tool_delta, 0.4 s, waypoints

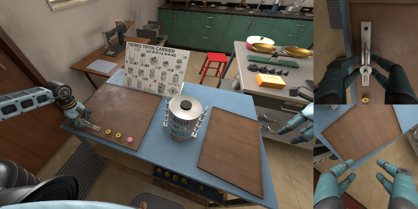R 443 350 197, 0 100 0, 85 0 53, 48, tips 19 -32 131, 19 32 131, -19 33 131, -19 -32 131. L -392 544 364, 0 100 0, 34 0 94, 21, tips 19 19 131, 19 -19 131, -19 -19 131, -19 18 131. Base. Head 16 48. Camera 583, 0 75 67, 100 0 0

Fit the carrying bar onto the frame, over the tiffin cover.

R500500500500500500501t500500500i500500500m500501500r500500500 L500500500500500500486t500492500i500508500m500509500r500491500 B500500500
